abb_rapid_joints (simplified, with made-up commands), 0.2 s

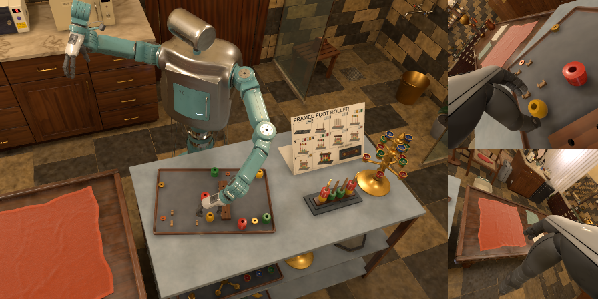R joints 122 58 -54 93 84 -115 31, 445 -363 1315, 0 0 -100, 100 0 0, 96, tips 15 -12 123, 21 106 124, 4 106 125. L joints 79 41 -76 52 110 -61 -62, 616 297 872, 0 0 -100, -48 88 0, 58, tips 15 -10 124, 24 -83 126, 6 -83 125. Torso joints 290. Base. Camera 1449 569 2281, -64 -18 -75, -35 94 7
T_ROB_R: MoveAbsJ [122.5,58.3,-54.2,92.9,84.1,-115.2,31.2], v10, fine, tool0;
T_ROB_R: g_MoveTo 96.0;
T_ROB_R: Set_thumb [15.0,-12.0,123.1];
T_ROB_R: Set_index [21.2,105.6,124.3];
T_ROB_R: Set_middle [4.0,106.3,125.3];
T_ROB_L: MoveAbsJ [78.7,40.7,-76.3,51.7,110.4,-61.0,-62.1], v10, fine, tool0;
T_ROB_L: g_MoveTo 58.2;
T_ROB_L: Set_thumb [14.9,-10.0,124.4];
T_ROB_L: Set_index [23.6,-83.1,125.6];
T_ROB_L: Set_middle [6.2,-83.3,125.3];
Set_torso [290.5];
Set_base [0.0,0.0,0.0];

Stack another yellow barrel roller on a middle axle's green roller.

T_ROB_R: MoveAbsJ [122.4,58.4,-54.2,92.9,84.1,-115.1,31.1], v10, fine, tool0;
T_ROB_L: MoveAbsJ [78.5,40.7,-76.4,51.7,110.6,-60.5,-62.1], v10, fine, tool0;
T_ROB_L: g_MoveTo 58.1;
T_ROB_L: Set_thumb [15.0,-9.6,124.3];
T_ROB_L: Set_index [23.6,-83.3,125.6];
T_ROB_L: Set_middle [6.1,-83.4,125.3];
